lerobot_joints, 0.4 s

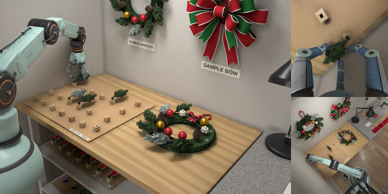R joints -25 64 43 0 67 -70, 632 312 63, 3 6 -100, -9 99 5, 55, tips 0 -39 146, 27 19 145, -28 21 145. Torso joints 320. Base. Camera -408 -904 690, 73 52 -43, 59 -81 3
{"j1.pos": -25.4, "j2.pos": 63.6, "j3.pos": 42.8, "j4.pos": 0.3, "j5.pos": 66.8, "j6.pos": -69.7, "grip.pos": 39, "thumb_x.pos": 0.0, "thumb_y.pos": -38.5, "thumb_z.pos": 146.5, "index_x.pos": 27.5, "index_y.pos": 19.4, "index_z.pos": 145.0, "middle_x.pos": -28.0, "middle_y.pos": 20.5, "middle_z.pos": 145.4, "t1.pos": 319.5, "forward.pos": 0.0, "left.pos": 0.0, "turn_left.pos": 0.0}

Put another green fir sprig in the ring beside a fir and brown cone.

{"j1.pos": -25.4, "j2.pos": 62.7, "j3.pos": 43.0, "j4.pos": 0.3, "j5.pos": 67.4, "j6.pos": -69.7, "grip.pos": 26, "thumb_x.pos": 0.0, "thumb_y.pos": -17.6, "thumb_z.pos": 139.6, "index_x.pos": 14.4, "index_y.pos": 3.2, "index_z.pos": 139.0, "middle_x.pos": -15.4, "middle_y.pos": 1.3, "middle_z.pos": 138.4, "t1.pos": 319.5, "forward.pos": -0.2, "left.pos": 0.1, "turn_left.pos": 0.0}
